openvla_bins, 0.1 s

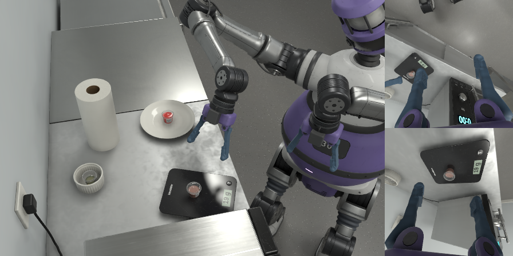R 44 55 1160, -29 89 34, 81 42 -40, 100. L 306 72 1028, 0 69 72, 85 39 -36, 100. Camera 1050, 0 -69 -72

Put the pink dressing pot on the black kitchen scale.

done
